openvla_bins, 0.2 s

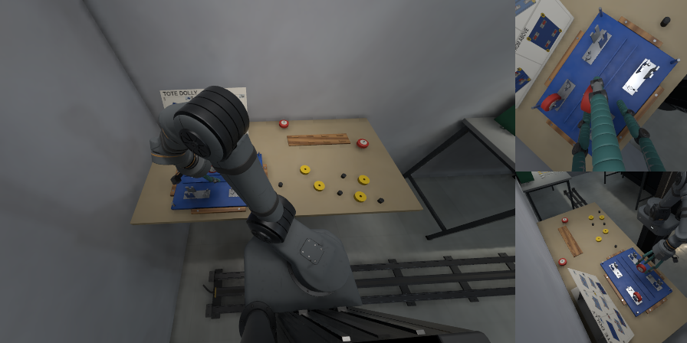R -183 -1 727, 15 18 97, 98 8 -17, 69. Base. Camera 734, 0 -56 -83

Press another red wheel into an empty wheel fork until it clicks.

97 146 117 126 123 155 119 128 128 128
